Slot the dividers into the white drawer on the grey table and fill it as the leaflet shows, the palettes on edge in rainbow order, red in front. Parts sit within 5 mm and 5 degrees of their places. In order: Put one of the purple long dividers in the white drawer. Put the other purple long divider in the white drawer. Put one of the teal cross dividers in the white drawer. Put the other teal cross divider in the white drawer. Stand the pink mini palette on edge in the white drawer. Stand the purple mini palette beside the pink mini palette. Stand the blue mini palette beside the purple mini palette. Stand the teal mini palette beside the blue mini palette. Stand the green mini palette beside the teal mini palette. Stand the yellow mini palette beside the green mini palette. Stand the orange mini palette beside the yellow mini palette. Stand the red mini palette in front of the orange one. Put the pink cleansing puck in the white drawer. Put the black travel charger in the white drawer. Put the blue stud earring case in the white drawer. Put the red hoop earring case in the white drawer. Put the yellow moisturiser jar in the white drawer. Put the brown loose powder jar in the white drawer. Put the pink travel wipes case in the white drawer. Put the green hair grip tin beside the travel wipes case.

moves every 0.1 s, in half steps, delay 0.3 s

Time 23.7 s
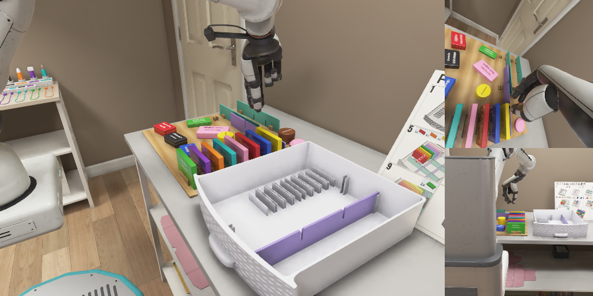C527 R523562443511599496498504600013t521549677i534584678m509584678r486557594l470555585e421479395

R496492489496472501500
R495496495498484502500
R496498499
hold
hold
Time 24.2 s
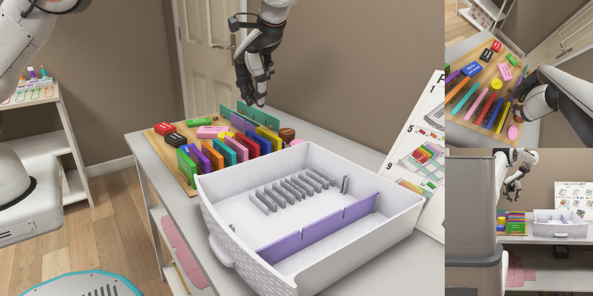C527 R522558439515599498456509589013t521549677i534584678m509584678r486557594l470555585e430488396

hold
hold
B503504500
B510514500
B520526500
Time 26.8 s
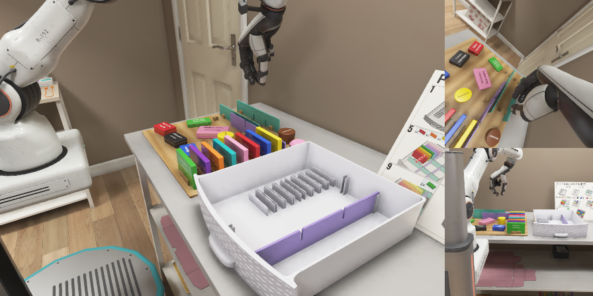C527 R527551470514599497454509588013t521549677i534584678m509584678r486557594l470555585e436483428

hold
hold
hold
hold
R496502497500506500500
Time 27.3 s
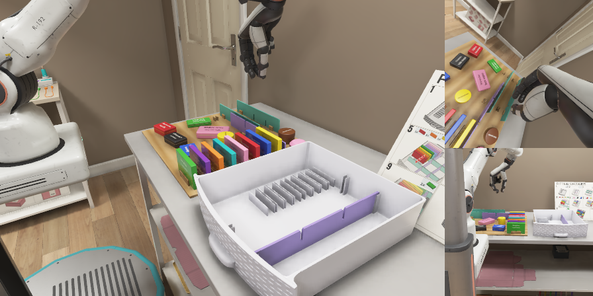C527 R527547470514599497454509588013t521549677i534584678m509584678r486557594l470555585e436477428

R497510493502516500500
R499520487504530501500
R497528483504540501500
R498532481506550501500
R498536479506554501500
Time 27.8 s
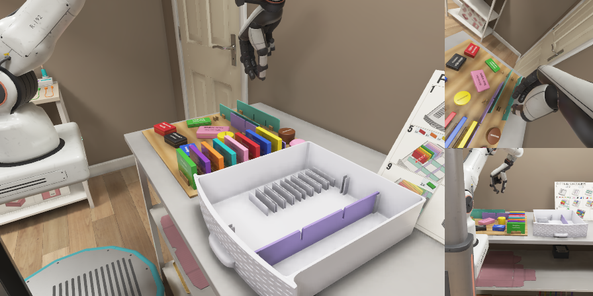C527 R527548469513599497462508592013t521549677i534584678m509584678r486557594l470555585e434475427

R497538477506556501500
R497540477506558501500
R497540477506558501500
R497540475506556501500
R499538475504556499500
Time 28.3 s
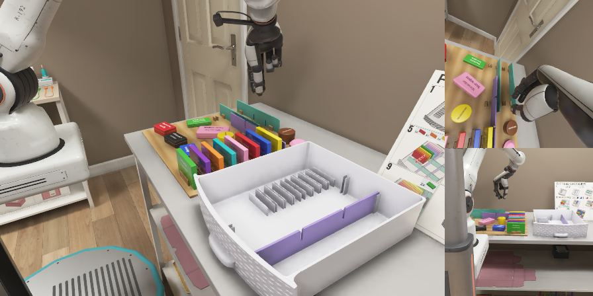C527 R526559464508600496510503599013t521549677i534584678m509584678r486557594l470555585e425466423

R499540477504556501500
R496538479504556501500
R497540477504556501500
R497536477504552499500
R498532479502546498500
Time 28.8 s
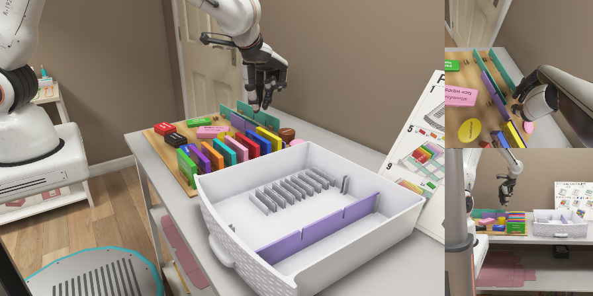C527 R526569459503600498555500584013t521549677i534584678m509584678r486557594l470555585e417460421

R499522487500534500500
R499512494500520500500
R499504496500510498500
hold
hold
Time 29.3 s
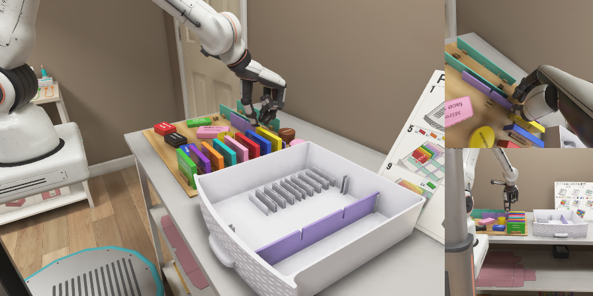C527 R526579453501600501587499550013t521549677i534584678m509584678r486557594l470555585e414458422

hold
hold
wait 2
R498508500
R500518500500498500500
R500526500
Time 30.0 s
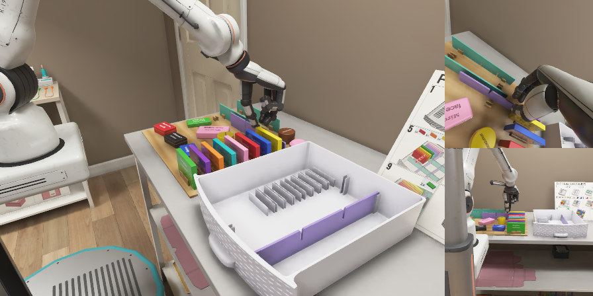C527 R526579453502600501588498547013t521549677i534584678m509584678r486557594l470555585e413458422

R500526500
R498524500
R498518500
hold
R498500500
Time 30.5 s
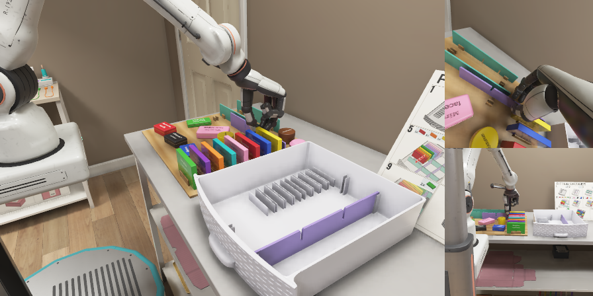C527 R527585453501600501588498548013t521549677i534584678m509584678r486557594l470555585e416459422

hold
hold
Rt500503500i500497500m500498500
Rt500506500i500495500m500496500
Ri500495500m500496500
Rt500505500i500495500m500495500
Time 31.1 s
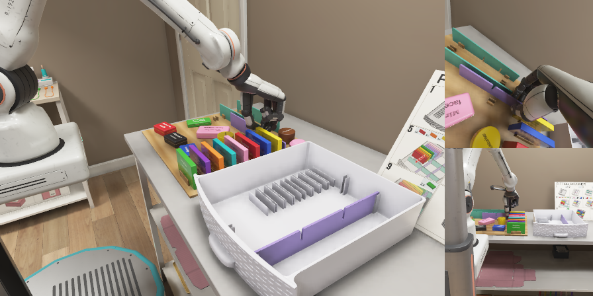C527 R526587453502600501588498548013t521549677i534584678m509584678r486557594l470555585e417460422

Rt500505500i500495500m500495500
Rt500500499i500499500m500495500
Rt500505498i499497499m500499499r500500499
Rt501514495i498494497m499496497r500501496l500500497
Rt502523492i498490496m499493496r500500496l501500496
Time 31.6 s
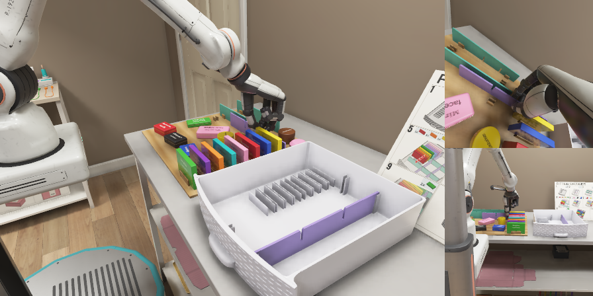C527 R527587453502600501588498548001t521555677i534577679m509578678r486557594l470555585e417460422

Rt503524491i498489495m499491495r500500496
R498496500t503522492i498489496r500500496l501501496
R498484500m499490495r500500496
R498468500r500501496l501501497
R498440498r500501496l500501497
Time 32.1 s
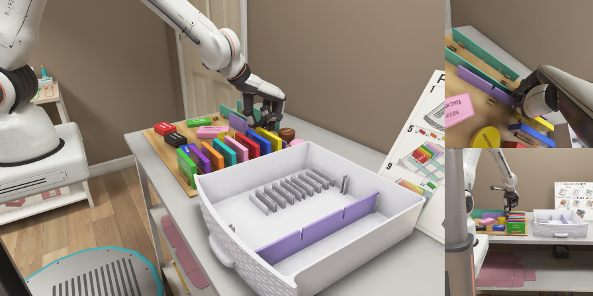C527 R526587453502600501588498548000t521557676i534576678m509577677r486557590l470556581e418460422

R497414495500502500500
R497388485500506500500r499501496l500501497
R498384469500514502500
R506398434500532502500r500501497l500501497
R508430404500548502500
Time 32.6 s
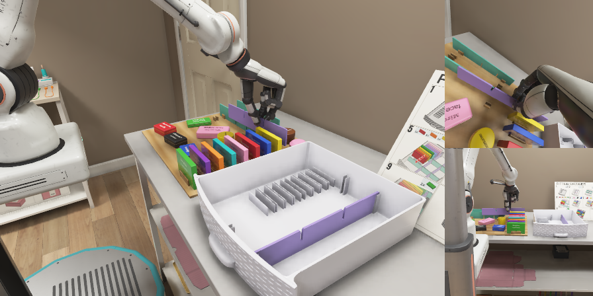C527 R526575453502600501588497547000t521557676i534576678m508577677r486558584l470557576e411456421

R509466389500554502500i497489496r500502498l500501498
R508494391498554500500
R508512393496554501500
R507514389496556501500
R503514386496556499500
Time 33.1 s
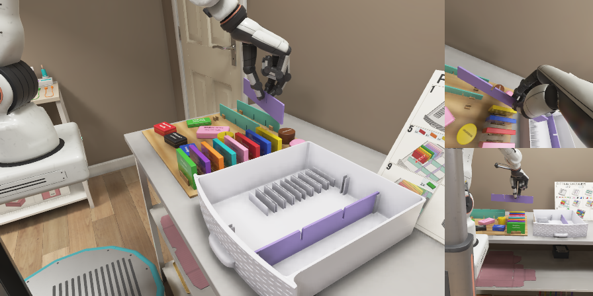C527 R528553434502600502599498516000t521557676i534576678m508577677r486559580l469559573e399451418

R498516381496558499500
R495516374496562499500
R495514376498562500500
R491514378498560500500
R489516377496560501500
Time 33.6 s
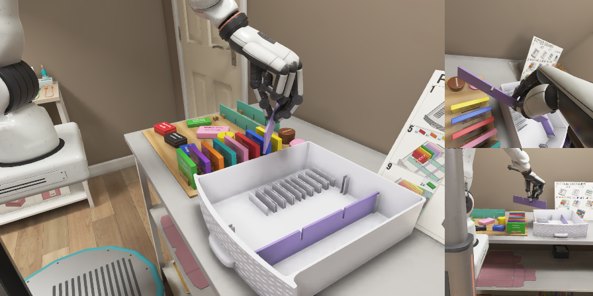C527 R529557403502600501593499464000t521557676i534576678m508577677r486560580l469559572e400451415

R488514389496556501500
R490512410496546501500
R492516439496530499500
R495524473
R499522496498502502500
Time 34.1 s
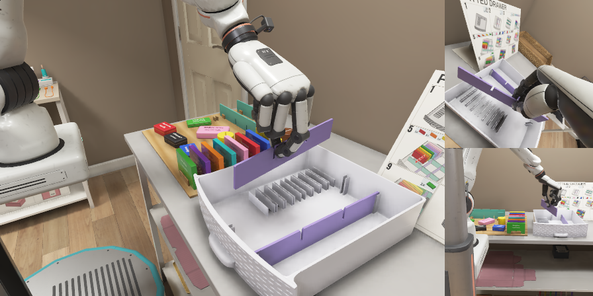C527 R527561371502600501560500420000t521557676i534576678m508577677r486560580l469559572e408455410

hold
hold
hold
R496498499
hold
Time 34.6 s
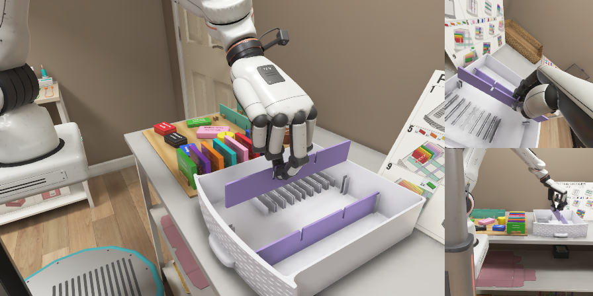C527 R526566363501600500549499413000t521557676i534576678m508577677r486560580l469559572e413458408

R498498500
hold
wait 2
R498504502497504495500
R499510504494508491500
R501524506493504493500
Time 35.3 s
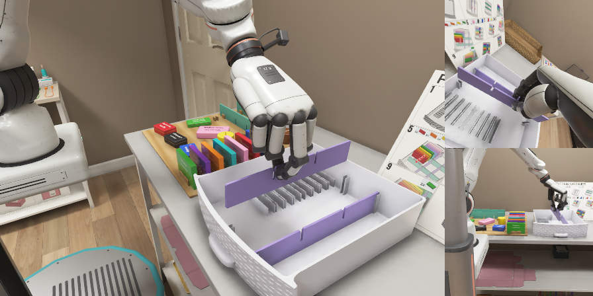C527 R526566362501600499549499413000t521557676i534576678m508577677r486560580l469559572e413458408

R501534504
R500536500
R500528500
R500514500
R498502502
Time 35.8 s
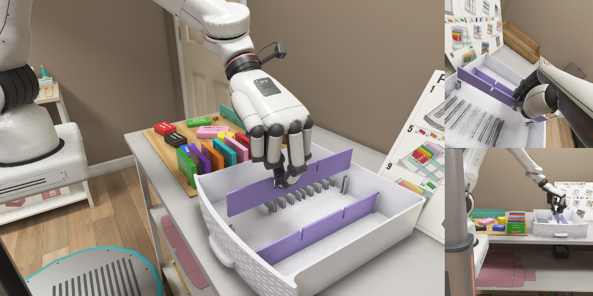C527 R527573363505600495546493411000t521557676i534576678m508577677r486560580l469559572e414458409

hold
hold
Rt502521492i497488495m500491496r499501499
hold
hold
R498504500
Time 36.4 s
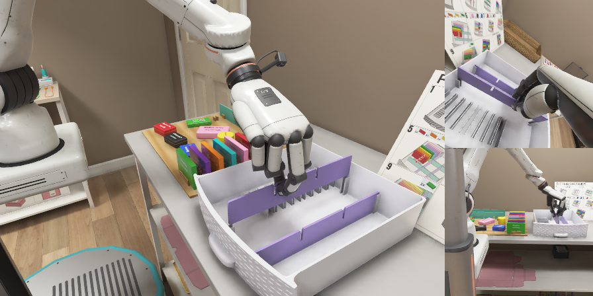C527 R527576363506600495546493411000t521557676i534576678m508577677r486560580l469559572e416460408

R498510500502500500500
R498512502
R498508502
R498510502
hold
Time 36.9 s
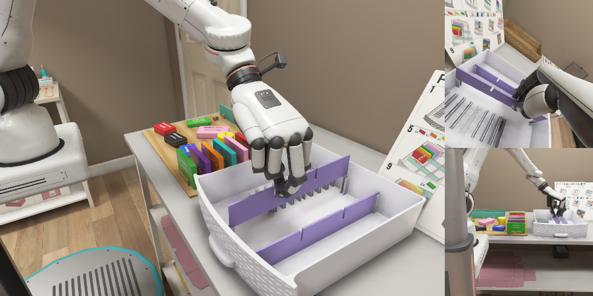C527 R527577363505600496546494411000t521557676i534576678m509577677r485561579l469559572e417460408

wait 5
R498504502
R498500502
R498496502
R498492502500502498500
R498490500500504498500
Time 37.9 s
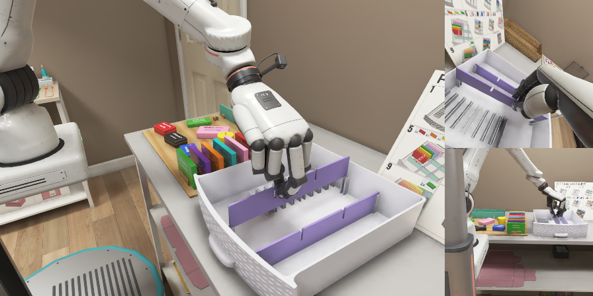C527 R527577363505600496546494411000t521557676i533576678m509577677r485561579l469559572e417460408

R496494499500504500500
R498502502
R500508502
R500508500
R498508500
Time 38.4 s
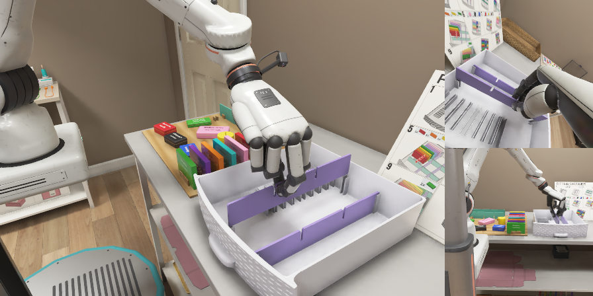C527 R527576363505600496544494410000t521557676i533576678m509577677r485561579l469559572e417460408

hold
R498500502
hold
Rt504521492m499490495
hold
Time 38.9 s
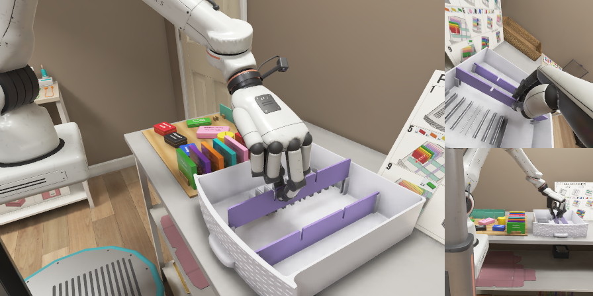C527 R527579363505600496544494410000t521557676i533576678m509577677r485561579l469559572e418461408

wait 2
R498508500
R498520500
R498532500
R500536500498500502500
R500532502
R498524502
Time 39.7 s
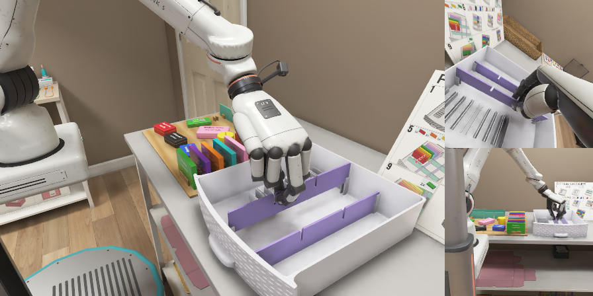C527 R527582363505600496544494410000t521557676i533576678m509577677r485561579l469559572e419462408

R498512500
hold
hold
Rt502511497i499494498m500495498
Rt500499500i500499500m500499500
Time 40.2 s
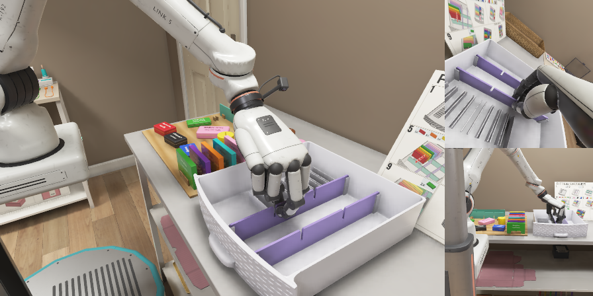C527 R527589363505600495544494410000t521556676i534576678m509577677r485561579l469559572e423465407

Ri500501500m500501500
Rt500499500i500502500m500502500
Rt500499500i500503500m500503500
R498496502t500498500i500503500m500503500
R498490502t500494500i500506500m500505500r500498505l501498505
R498484500t501495500
Ri500504500r500498510l501497508
Rr500499507l500499505
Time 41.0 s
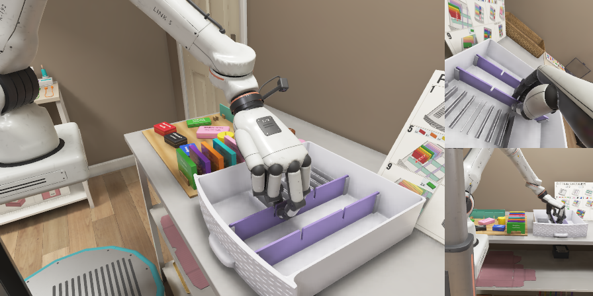C527 R527589363504600495544494410005t521553677i534579678m509580678r485561579l469559572e423465407

R498498502r500500505l500500504
Rr500500503l501500502
Rr500500503l501500502
Rl501500502
Rr500499502l501500502
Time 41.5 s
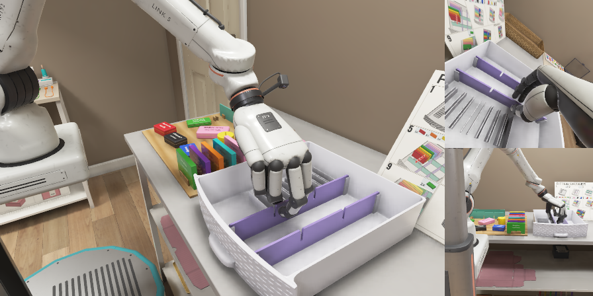C527 R527587363504600495544494410015t521549677i534584678m509584678r486558590l469556581e422464408

hold
Rl500499501
hold
hold
Rl501500500
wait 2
R498484500t500501500i500499500m500499500
R498468502
R497440505
R494422517500494502500
R491422553500480502500
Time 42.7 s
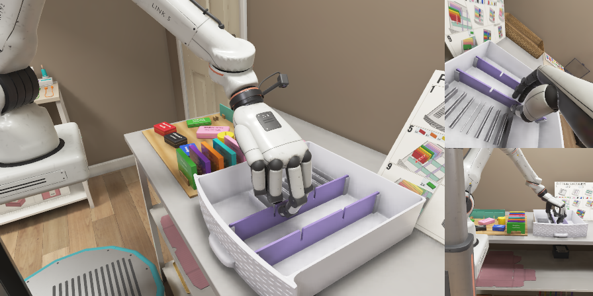C527 R527586363504600495544494410014t521549677i534584678m509584678r486557594l470555584e422464408

R487442593502466502500
R486470618501456504500
R484492627501450504500
R485504634503448505500
R485506632503450505500
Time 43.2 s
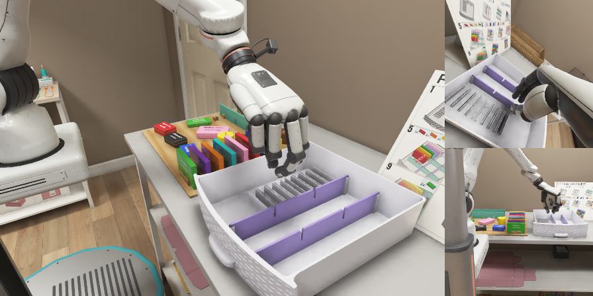C527 R526569375504600496556494418013t522550677i534583678m509583678r486557594l470555584e410456412

R485506632503450505500
R484506636503448505500
R483506633505448505500
R485506634505448505500
R485506632505448505500
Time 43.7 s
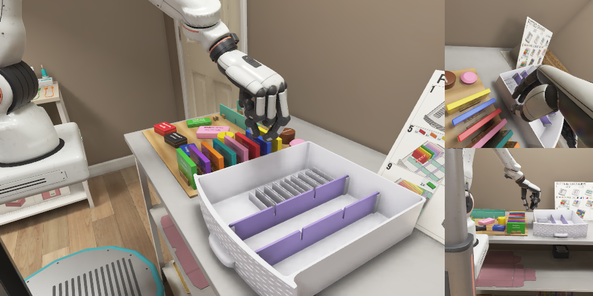C527 R522569411502600496588497452013t522549677i534583678m509583678r486557594l470555584e401452419

R485506632505450505500
R485506632505450503500
R485506632505450503500
R485506632505450505500
R487508624505452505500
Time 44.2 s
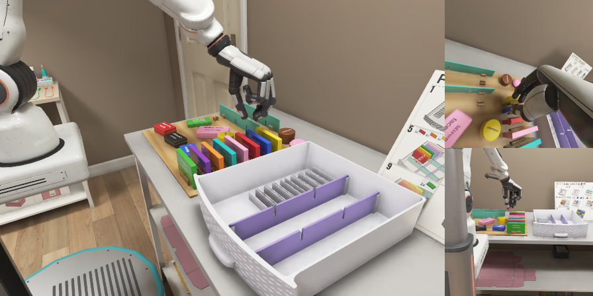C527 R518570447498600497600502499013t522549677i534583678m509583678r486557594l470555584e400451424

R488520598505462503500
R491532572506474501500
R494536538504486501500
R498530512
R498516500
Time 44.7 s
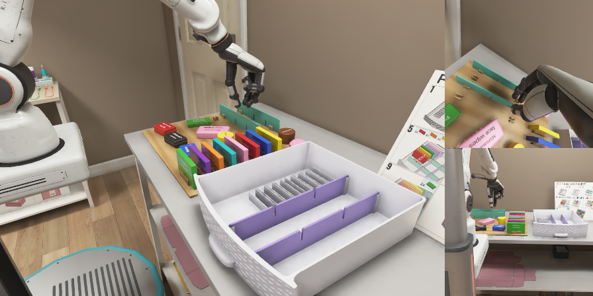C527 R515573480496600496591505542013t522550677i534583678m509583678r486557594l470555584e406455431

R498506498
hold
hold
hold
hold
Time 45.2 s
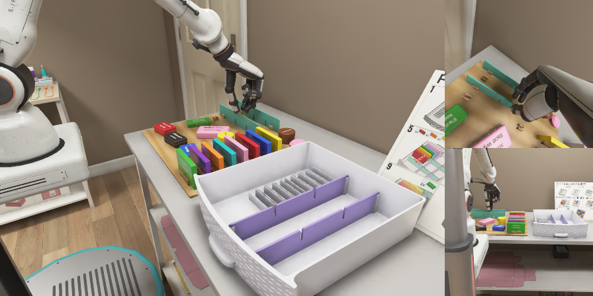C527 R514579485496600497588505548013t522549677i534583678m509583678r486557594l470555584e410457433

hold
hold
hold
R500498498
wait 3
R502508502
R504516503
R502524502502500500500
R498526500
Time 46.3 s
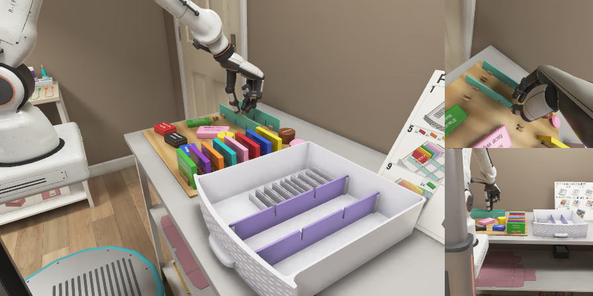C527 R514579485496600498588505548013t522549677i534583678m509583678r486557594l470555584e410457433

R498526500
R500518500
R498510498
hold
hold
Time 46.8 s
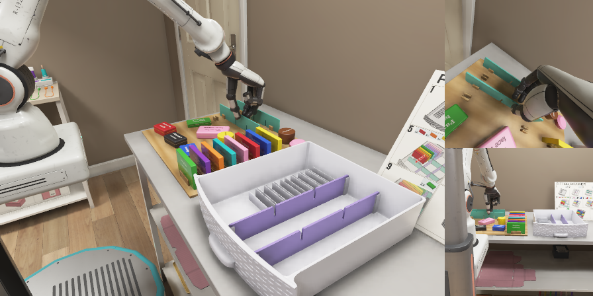C527 R515586486495600498588505548013t522549677i534583678m509583678r486557594l470555584e413460435

hold
Rt500503500i500497500m500498500
Rt500505500i500495500m500496500
Rt500505500i500495500m500496500
Rt500505500i500495500m500496500
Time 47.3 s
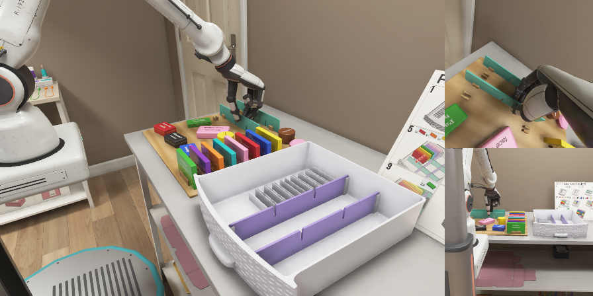C527 R515587486495600498588505548013t522550677i534583678m509583678r486557594l470555584e414460435

Rt500505500i500495500m500496500
Rt499500500i500497500m500496500
Rt500502499m500499500
R498500500t501511496i498495498m500497498r500500498l500500499
Rt502520493i498492496m499494496r500500496l501500496
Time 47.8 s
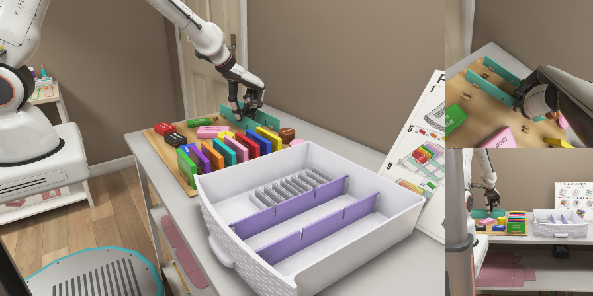C527 R515587486496600498588505548001t522555677i534577679m509578678r486557594l470555584e414460435

Rt502525491i497489495m499491495r500500496
R498496500t502523492r500500496l501501496
R500484500r500500496l501501496
R500468498r500501496
R498442498r500501496l500501497
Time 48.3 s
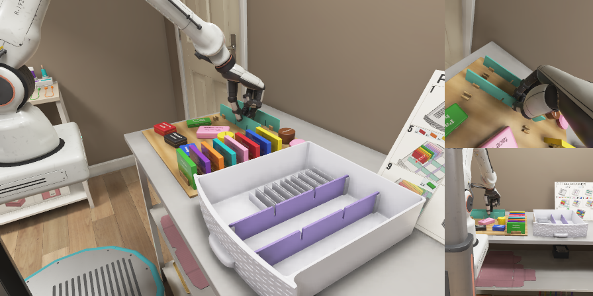C527 R515588486495600498588505548000t521557676i534576678m509577677r486557590l470556581e414460435

R498422491r500501496l500501497
R507418467
R515432438r500501496l500501497
R524458411500500500500
R529482398
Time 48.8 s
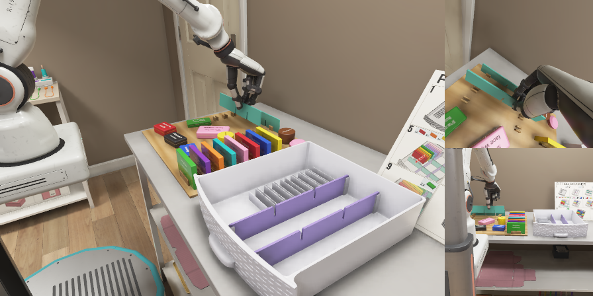C527 R515574485496600499588504548000t521557676i533576678m509577677r486557584l470558575e409457433

R530494396r499502499l500501499
R530494396
R528494393
R528494393r500502499
R530492394
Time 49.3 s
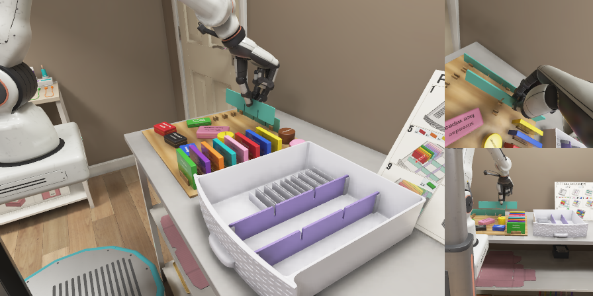C527 R523566460496600499588504548000t521557676i533576678m509577677r486559580l469559573e407454424

R530494396498500498500
R530494396
R530492396
R528494395
R528494395
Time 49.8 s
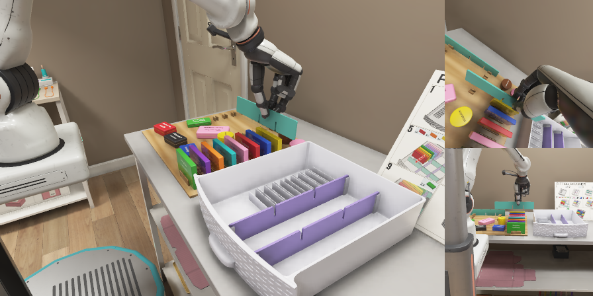C527 R531565431497600499588503548000t521557676i533576678m509577677r486561579l469559572e411456416

R527492397
R529492398
R529494398
R529494398
R527492397498500498500
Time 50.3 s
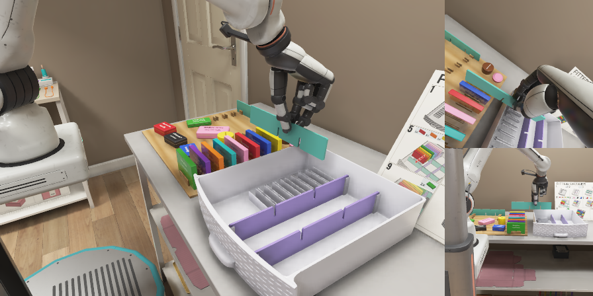C527 R539563402497600498588504548000t521557676i533576678m509577677r486561579l469559572e419462406

R527492397
R525494407
R522500423
R511510455
R503520486
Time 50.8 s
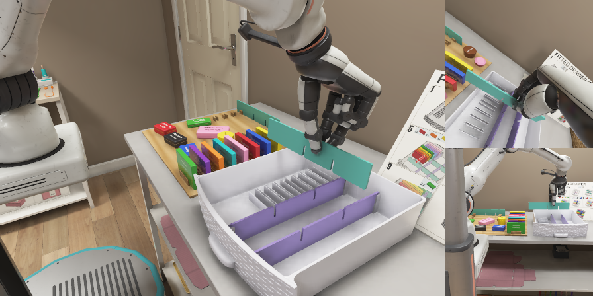C527 R548562373497600498588503548000t521557676i533576678m509577677r486561579l469559572e428472393

R500514502
R497502504
hold
hold
hold
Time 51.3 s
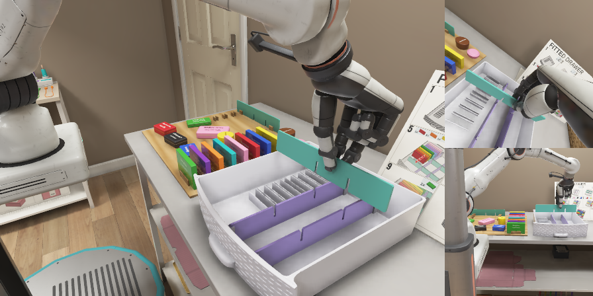C527 R550566365497600498588503548000t521557676i533576678m509577677r486561579l469559572e433480387

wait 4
R497496504
hold
hold
hold
R494500499505500495500
R493508496510500490500
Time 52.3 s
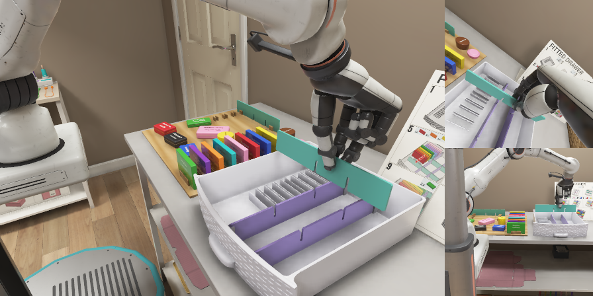C527 R550566365498600498588503548000t521557676i533576678m509577677r486561579l469559572e433479388

R493522494508500489500
R497536495506500493500
R498542500
R498538502
R498526502
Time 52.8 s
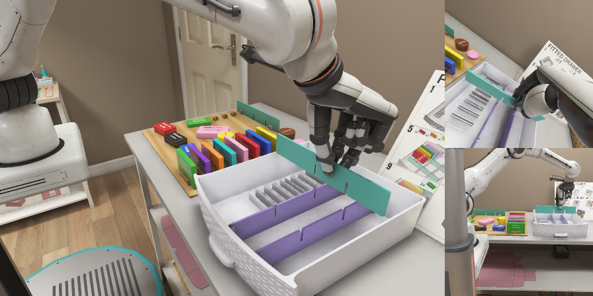C527 R550568364503600502588496548000t521557676i533576678m509577677r486561579l469559572e431478386

R498516502
R498506500
hold
hold
hold
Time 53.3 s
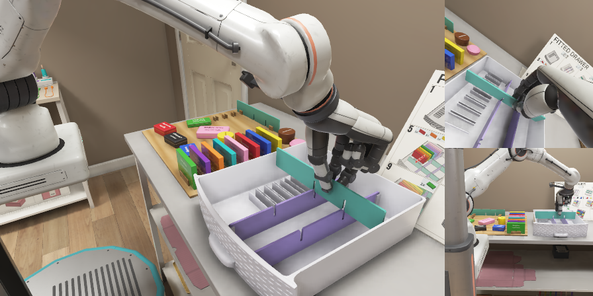C527 R550578365504600504588495548000t521557676i533576678m509577677r486561579l469559572e433481385

hold
R498496502
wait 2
R496506501502500500500
R496514499
R498520500
R498522500
R498518502
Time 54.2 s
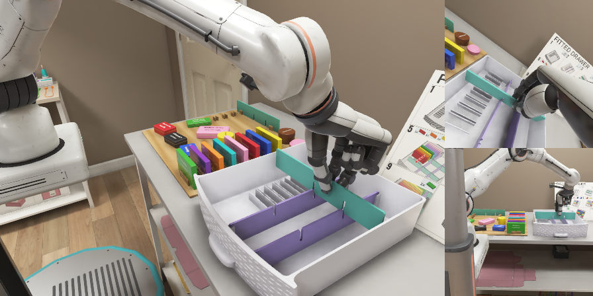C527 R550579365504600504588494548000t521557676i533576678m509577677r486561579l469559572e433482385

R498510502
R498504502
hold
hold
hold
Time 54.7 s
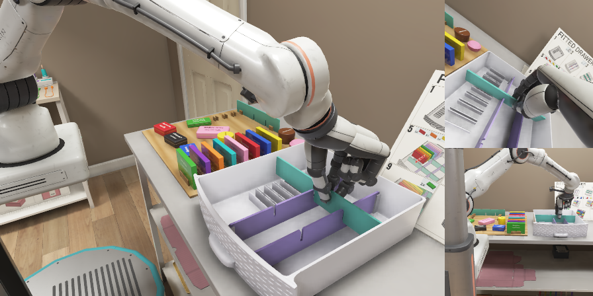C527 R550584364504600505588494548000t521557676i533576678m509577677r486561579l469559572e434484384

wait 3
R498506502
R498516502498498500500
R498520502
R498518502
R496510501
hold
